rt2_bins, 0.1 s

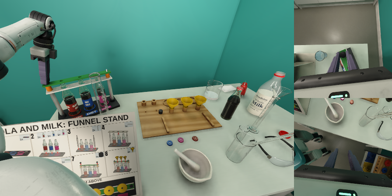R 376 -192 196, 12 17 -98, 81 -59 0, 42. L 283 772 258, -28 21 -94, 60 80 0, 25. Base. Head 36 35. Camera 140 49 528, 66 48 -57, 59 -81 0

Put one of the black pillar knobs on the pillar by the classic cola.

0 128 128 128 128 128 128 171 128 128 126 128 128 128 229 128 128 128 128 128
